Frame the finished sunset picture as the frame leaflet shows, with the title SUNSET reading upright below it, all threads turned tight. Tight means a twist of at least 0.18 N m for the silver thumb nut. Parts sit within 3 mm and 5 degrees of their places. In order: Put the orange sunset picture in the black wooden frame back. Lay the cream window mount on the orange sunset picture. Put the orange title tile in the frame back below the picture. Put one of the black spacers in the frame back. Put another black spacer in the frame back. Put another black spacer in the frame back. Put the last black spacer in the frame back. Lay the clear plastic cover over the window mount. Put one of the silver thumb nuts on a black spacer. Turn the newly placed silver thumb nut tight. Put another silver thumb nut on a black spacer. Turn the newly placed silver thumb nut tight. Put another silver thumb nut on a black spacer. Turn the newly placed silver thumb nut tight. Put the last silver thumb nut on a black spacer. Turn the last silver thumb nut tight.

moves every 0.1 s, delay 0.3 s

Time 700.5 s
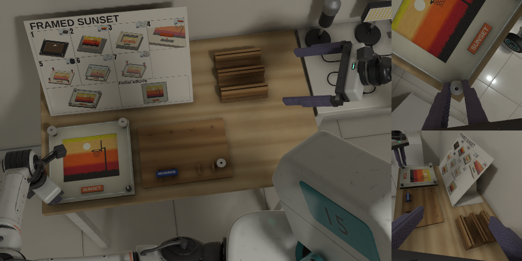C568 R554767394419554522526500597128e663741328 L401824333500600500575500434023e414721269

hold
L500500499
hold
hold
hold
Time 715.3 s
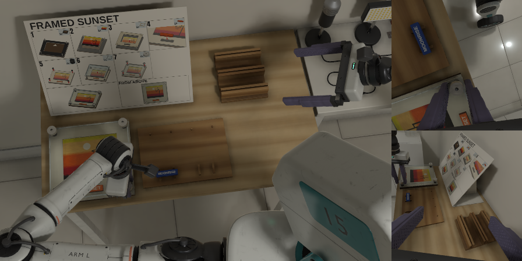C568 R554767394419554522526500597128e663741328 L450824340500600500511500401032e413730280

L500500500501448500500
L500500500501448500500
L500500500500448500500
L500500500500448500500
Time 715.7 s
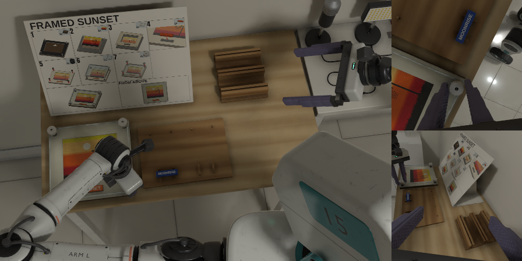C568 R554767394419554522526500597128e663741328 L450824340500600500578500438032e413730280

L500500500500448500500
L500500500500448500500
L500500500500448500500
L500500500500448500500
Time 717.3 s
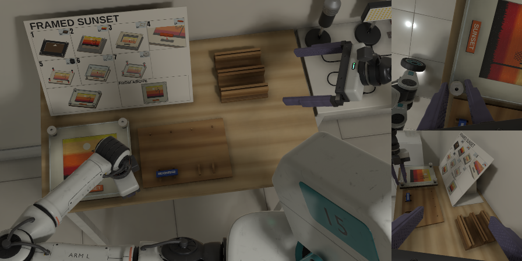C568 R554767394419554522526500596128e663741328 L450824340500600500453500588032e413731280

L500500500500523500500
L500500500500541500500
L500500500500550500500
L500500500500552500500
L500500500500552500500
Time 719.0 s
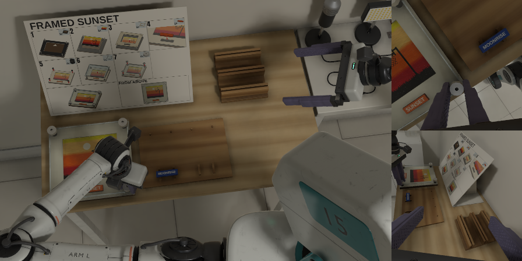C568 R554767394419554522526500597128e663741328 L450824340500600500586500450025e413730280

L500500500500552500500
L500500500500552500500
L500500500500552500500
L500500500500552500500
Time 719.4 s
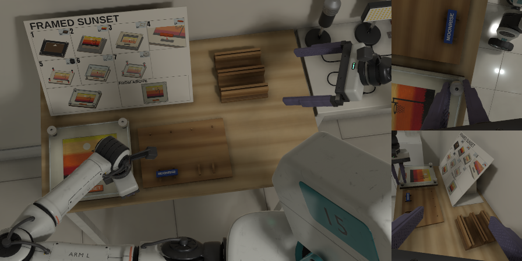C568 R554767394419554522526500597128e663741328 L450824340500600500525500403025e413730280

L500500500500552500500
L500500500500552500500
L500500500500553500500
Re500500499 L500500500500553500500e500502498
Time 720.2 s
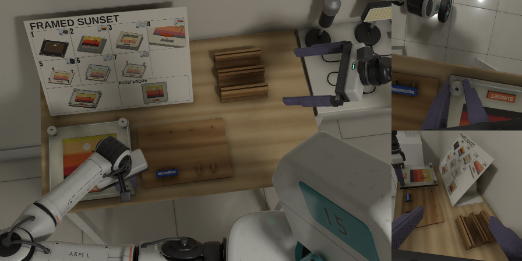C568 R554767394419554522526500596128e663741328 L450824340500600500403500475025e413731280

L500499500500506500500
L500499500500479500500
L500500500500458500500
L500501500500449500500
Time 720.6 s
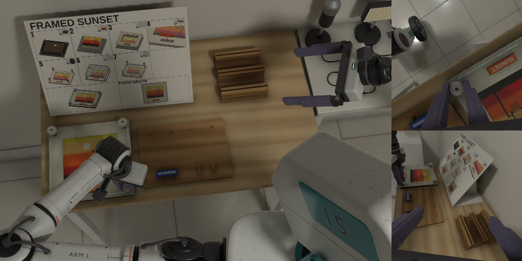C568 R554767394419554522526500596128e663741328 L450824340500600500404500529025e413731280

L500500500500448500500
L500500500500448500500
L500500500500448500500
L500500500501448500500
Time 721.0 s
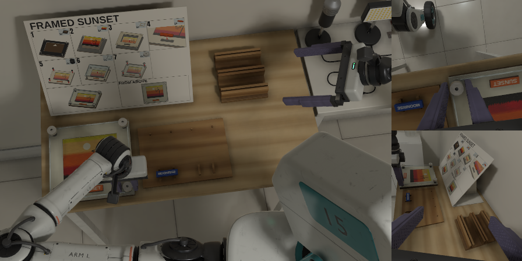C568 R554767394419554522526500596128e663741328 L450824340500600500405500470032e413731280

L500500500501448500500
L500500500500448500500
L500500500500447499500
L500500500500447499500
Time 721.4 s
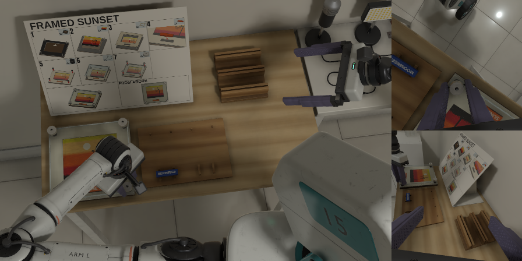C568 R554767394419554522526500597128e663741328 L450824340499600500454500411032e413730280

L500500500500448500500
L500500500500448500500
L500500500500448500500
L500500500500448500500
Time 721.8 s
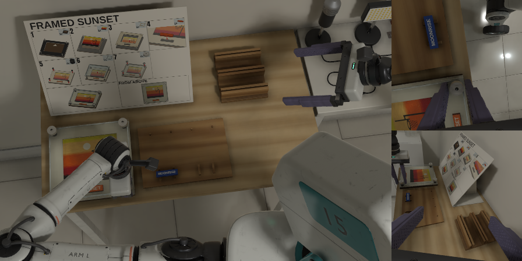C568 R554767394419554522526500597128e663741328 L450824340500600500531500405032e413730280

L500500500500448500500
L500500500500448500500
L500500500500448500500
L500500500500448500500
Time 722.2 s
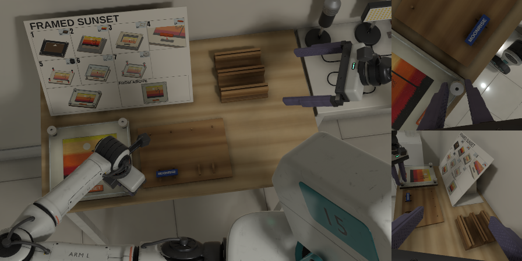C568 R554767394419554522526500597128e663741328 L450824340500600500589500454032e413730280

L500500500500448500500
L500500500500448501500
L500500500500448501500
L500500500500448500500
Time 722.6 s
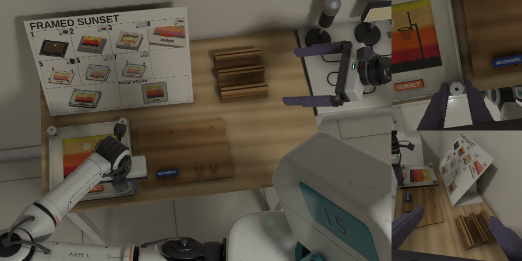C568 R554767394419554522526500597128e663741328 L450824340500600500595500530032e413730280

L500500500500448500500
L500500500500448500500
L500500500500448500500
L500500500500447500500
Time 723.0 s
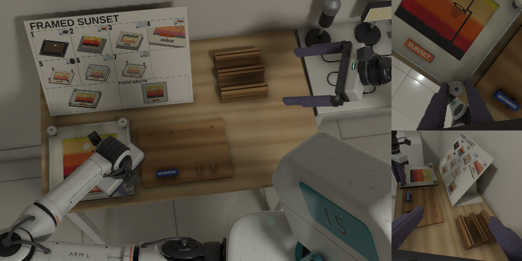C568 R554767394419554522526500597128e663741328 L450824340500600500546500589032e413730280

L500500500500451500500
L500500500500470500500
L500500499500489500500
hold
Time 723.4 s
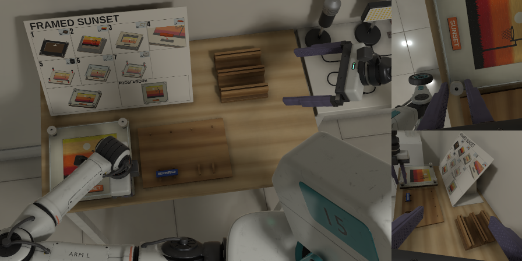C568 R554767394419554522526500597128e663741328 L450824340500600500470500595032e413730280

L500500500e499502500
Re500500499 Le500505499
hold
hold
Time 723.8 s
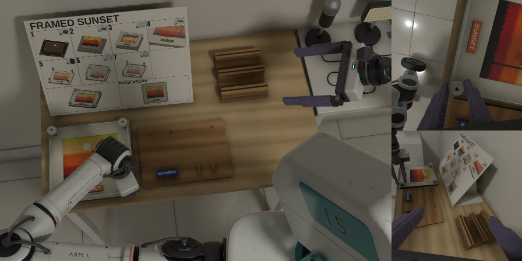C568 R554767394419554522526500597128e663741328 L450824340500600500453500588032e413730280

hold
L500500500500501500488
L500500500500505500500
L500500500500522500500
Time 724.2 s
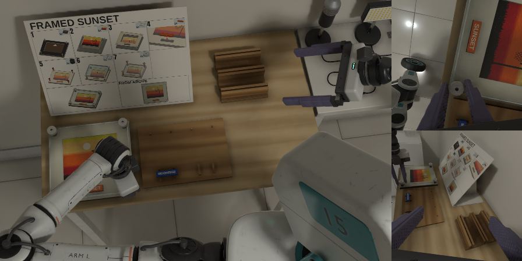C568 R554767394419554522526500596128e663741328 L450824340500600500453500588032e413731280

L500500500500541500500
L500500500500551500500
L500500500500552500500
L500500500500552500500
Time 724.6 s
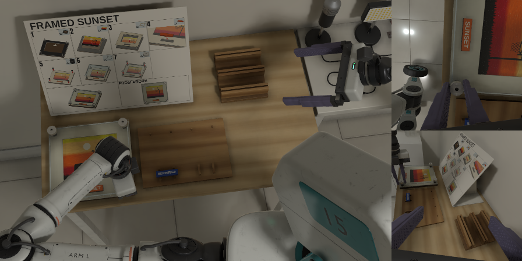C568 R554767394419554522526500596128e663741328 L450824340500600500484500599025e413731280

L500500500500552500500
L500500500500552500500
L500500500500552500500
L500500500500553500500
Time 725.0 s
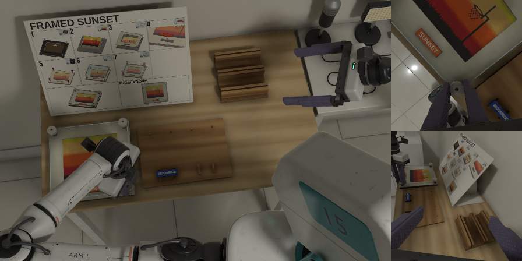C568 R554767394419554522526500596128e663741328 L450824340500600500559500581025e413731280

L500499500500553500500
L500499500500552500500
L500499500500552500500
L500499500500552500500
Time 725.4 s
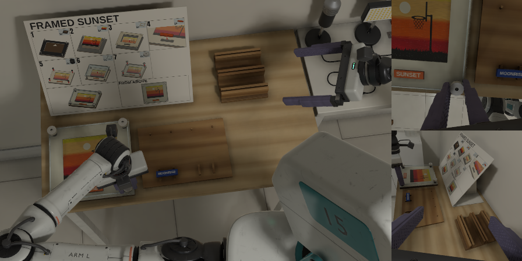C568 R554767394419554522526500597128e663741328 L450824340500600500599500515025e413731280

L500499500500552500500
L500499500500552500500
L500499500500552500500
L500499500500552500500
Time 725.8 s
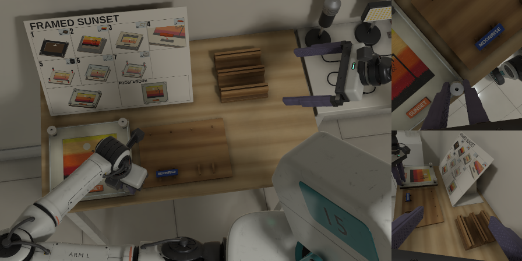C568 R554767394419554522526500597128e663741328 L451824340500600500581500441025e413730280

L500499500500553500500
L500499500500553500500
L500499500500552500500
L500499500500552500500
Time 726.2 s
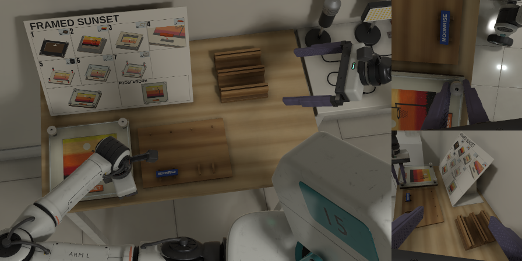C568 R554767394419554522526500597128e663741328 L451824340500600500516500401025e413730280

L500499500500552500500
L500499500500552500500
L500499500500552500500
L500499500500552500500
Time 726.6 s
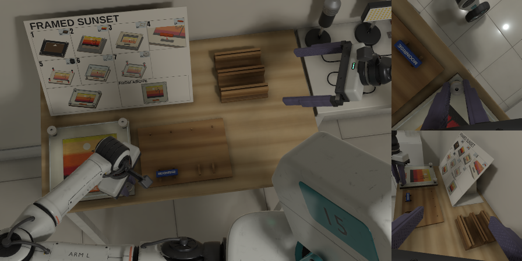C568 R554767394419554522526500597128e663741328 L451824340500600500441500419025e413730280

L500499500500553500500
L500499500500553500500
L500499500500549500510
L500499500500530500507
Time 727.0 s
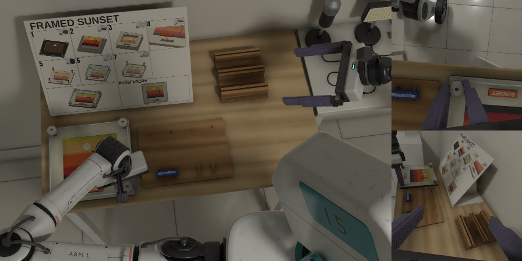C568 R554767394419554522526500597128e663741328 L450824340500600500401500484025e413730280

L500499500500506500500
L500499500500479500500
L500500500500458500500
L500500500500449500500
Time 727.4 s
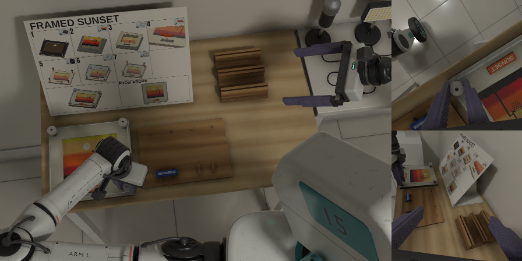C568 R554767394419554522526500596128e663741328 L450824340500600500404500528032e413730280

L500500500500448500500
L500500500500448500500
L500500500500448500500
L500500500500448500500
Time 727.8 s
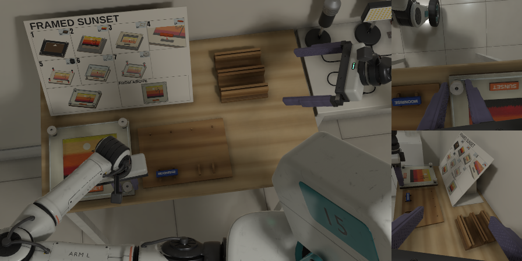C568 R554767394419554522526500596128e663741328 L450824340500600500408500460032e413730280

L500500500500448500500
L500500500500448500500
L501500499501447500500e499501499
L501500499501447500500
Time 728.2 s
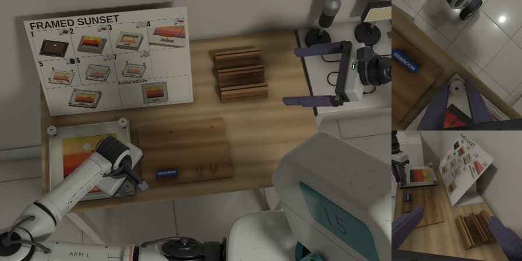C568 R554767394419554522526500596128e663741328 L450824340500600500463500407032e413730281

L500500501500448500500
L499501500500448499500
L500500500500448500500
L500500499500448500500
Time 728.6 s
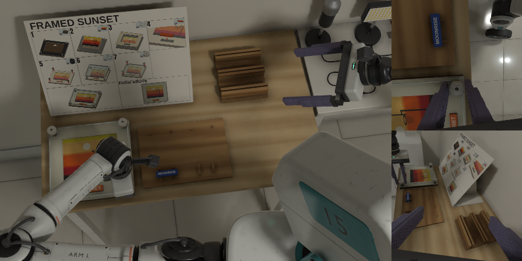C568 R554767394419554522526500597128e663741328 L450824340500600500540500408032e413730280

L500500500500448500500
L500500500500448500500
L500500500500448500500
L500500500501448500500
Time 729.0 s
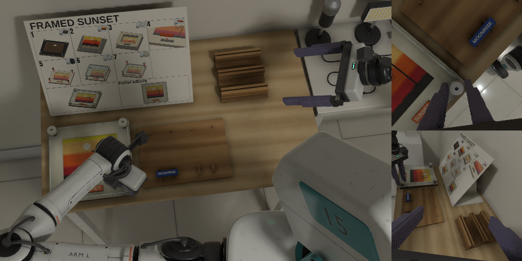C568 R554767394419554522526500597128e663741328 L450824340500600500593500463032e413730280

L500500500501451500500
L500500500500470500500
L500500501500489500500
hold
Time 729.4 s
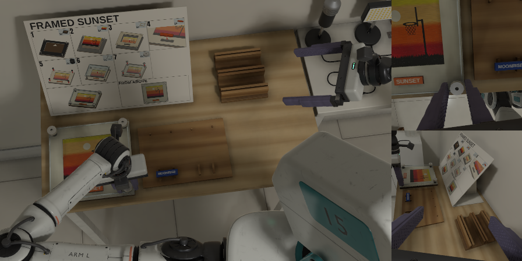C568 R554767394419554522526500597128e663741328 L450824340500600500593500538032e413730280

hold
L500500500500501500488
L500500500500505500500
L500500500500523500500
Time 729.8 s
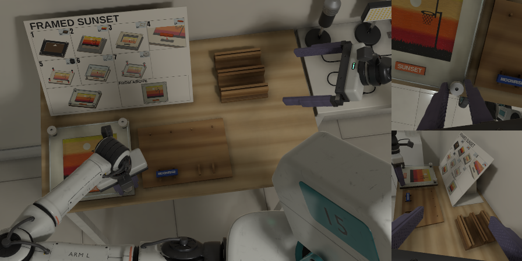C568 R554767394419554522526500596128e663741328 L450824340500600500588500547032e413730280

L500500499500542500500
L500500499500550500500
L500500500500552500500
L500500501500552500500
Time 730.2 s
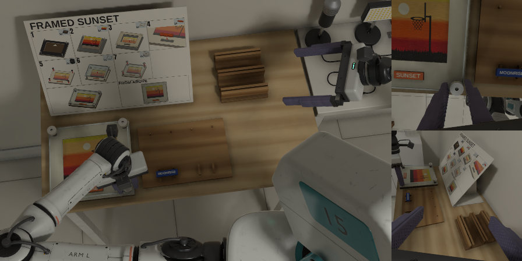C568 R554767394419554522526500596128e663741328 L450824340500600500599500515032e413730280

L500500500500552500500
L500500500500552501500
L500500500500552501500
L500500500500552500500
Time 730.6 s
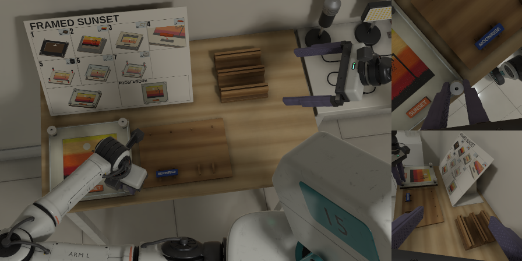C568 R554767394419554522526500597128e663741328 L450824340500600500581500441025e413729280

L500500500500552500500
L500500500500552500500
L501500500500553500500
L501499500500553500500
